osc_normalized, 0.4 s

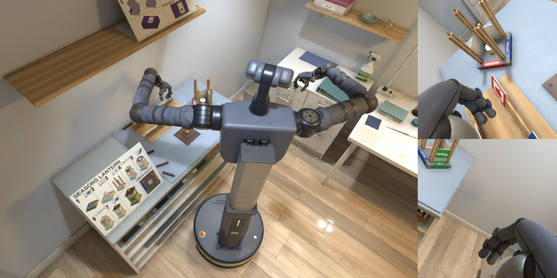R 560 -350 329, 0 0 -100, 71 71 0, 24, tips 15 27 125, 23 67 125, 6 66 125, -10 40 66, -22 39 60. L 497 481 240, -16 14 -98, -73 65 21, 29, tips 15 -25 124, 24 -69 125, 6 -69 125, -10 -40 66, -21 -39 60. Base. Camera -703 203 1415, 61 -1 -79, 4 -100 4

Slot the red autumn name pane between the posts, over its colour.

[0.000, 0.000, 0.000, 0.000, 0.000, 0.000, 0.49, 0.000, 0.000, 0.000, 0.000, 0.000, 0.000, 0.000, 0.000, 0.000, 0.000, 0.000, 0.000, 0.000, 0.000, 0.000, -0.164, 0.332, -0.237, 0.124, 0.064, -0.758, 0.41, 0.000, 0.000, 0.000, 0.000, 0.000, 0.000, 0.000, 0.000, 0.000, 0.000, 0.000, 0.000, 0.000, 0.000, 0.000, 0.000, 0.000, 0.000]
